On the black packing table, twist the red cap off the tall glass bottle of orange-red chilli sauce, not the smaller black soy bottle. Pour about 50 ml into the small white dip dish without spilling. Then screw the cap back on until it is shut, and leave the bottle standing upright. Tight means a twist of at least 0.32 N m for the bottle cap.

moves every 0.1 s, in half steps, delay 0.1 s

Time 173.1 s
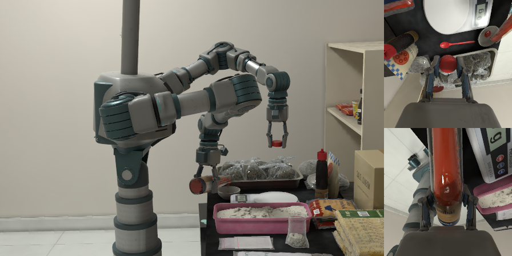C512 R506643654491599487581500441055e531553593 L571611674499600500404499528035e527535737

hold
hold
hold
hold
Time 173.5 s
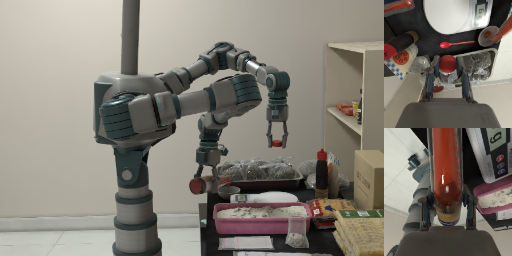C512 R506643654491599487581500441055e531553593 L571611674499600500404499528035e527535737

hold
hold
hold
hold
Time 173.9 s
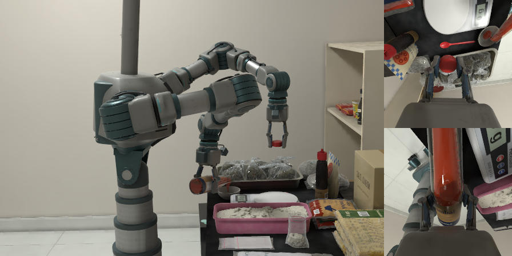C512 R506643654491599487581500441055e531553593 L571611674499600500404499528035e527535737

hold
hold
hold
hold
